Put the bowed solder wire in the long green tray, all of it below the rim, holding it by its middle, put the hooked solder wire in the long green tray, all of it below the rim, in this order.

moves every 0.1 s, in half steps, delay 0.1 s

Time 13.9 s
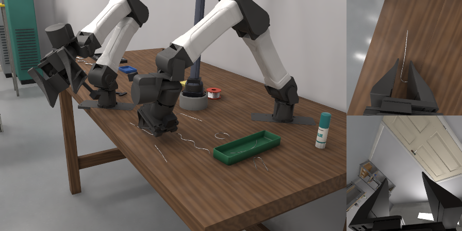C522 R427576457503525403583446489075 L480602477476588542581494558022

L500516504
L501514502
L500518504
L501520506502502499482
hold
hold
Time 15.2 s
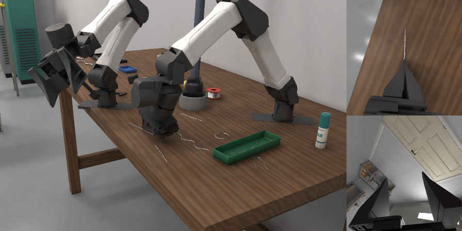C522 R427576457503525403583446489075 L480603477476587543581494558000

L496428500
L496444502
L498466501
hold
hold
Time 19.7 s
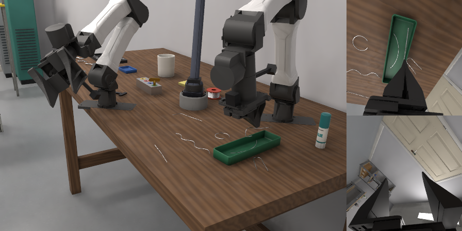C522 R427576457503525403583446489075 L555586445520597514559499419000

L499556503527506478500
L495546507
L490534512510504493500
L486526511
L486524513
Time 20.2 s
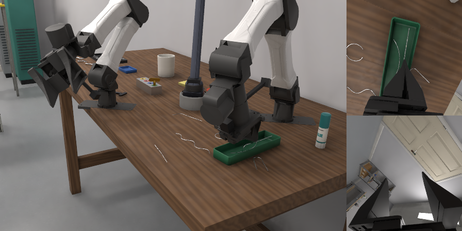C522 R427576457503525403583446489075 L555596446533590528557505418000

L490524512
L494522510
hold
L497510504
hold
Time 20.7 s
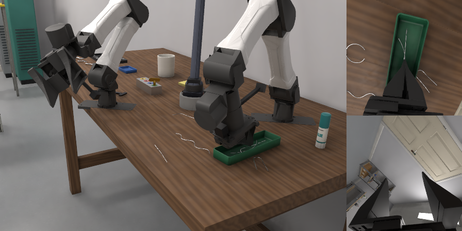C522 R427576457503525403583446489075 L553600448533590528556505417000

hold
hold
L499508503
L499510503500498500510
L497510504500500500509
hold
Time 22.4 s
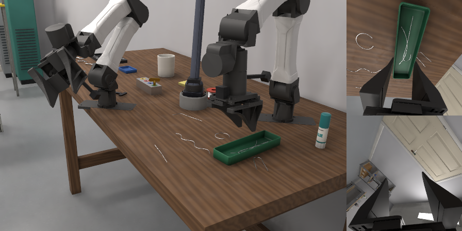C522 R427576457503525403583446489075 L549589448505600492550490414045

L450444535449520550500
L449456541461518539500
L455470540471516527500
L471486527485510514500
hold
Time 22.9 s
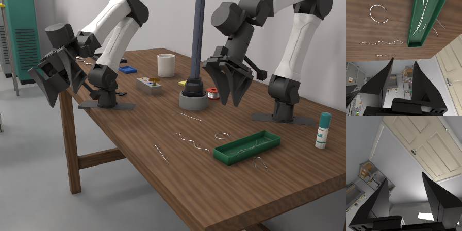C522 R427576457503525403583446489075 L537578454468586460543475413045

hold
hold
hold
hold
hold
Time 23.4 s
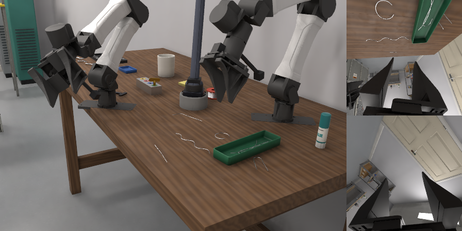C522 R427576457503525403583446489075 L536578456465584459542475413045

hold
hold
hold
hold
hold
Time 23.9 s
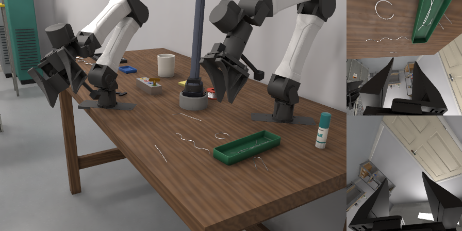C522 R427576457503525403583446489075 L536578456465584459542475413045

done
